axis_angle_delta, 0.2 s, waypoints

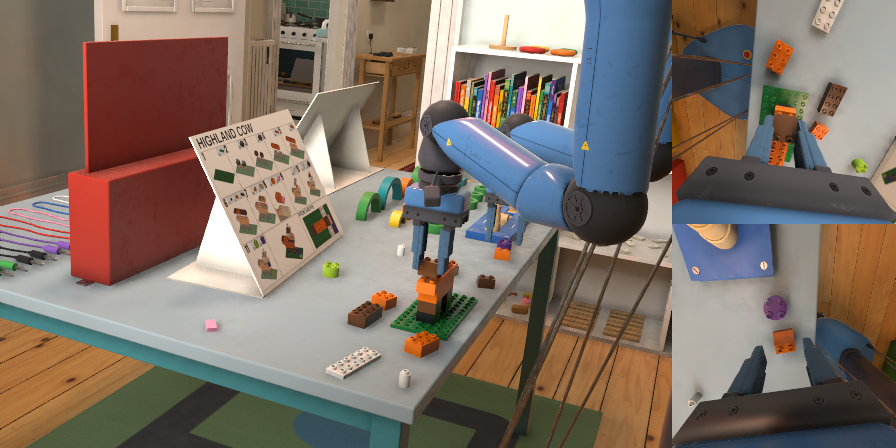R 310 -375 48, 0 0 -100, -99 -16 0, 52. L 316 67 112, 0 0 -100, 100 5 0, 31. Base. Camera -66 1207 520, 42 -86 -29, -89 -46 7

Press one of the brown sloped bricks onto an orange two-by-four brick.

right position: 0.0 0.0 0.0; rotation: -0.94 -0.31 -0.17 0.1
left position: 0.0 0.0 -0.2; gripper: 0.0
base: 0.0 0.0 0.0
